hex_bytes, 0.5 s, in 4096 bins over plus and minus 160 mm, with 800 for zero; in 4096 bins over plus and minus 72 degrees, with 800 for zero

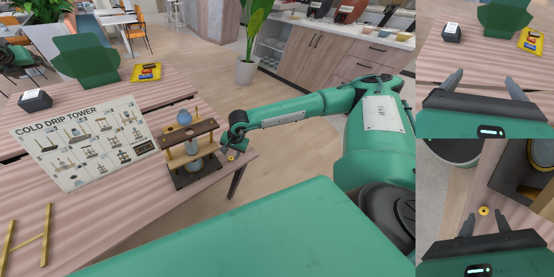R 112 553 364, 0 100 0, -90 0 43, 47. L -650 238 524, -35 69 64, 88 1 48, 101. Base. Camera 1361, 0 77 64, 100 0 0

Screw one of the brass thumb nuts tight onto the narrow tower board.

7FB7E99668017FD8E393480080080080080080015B800800800
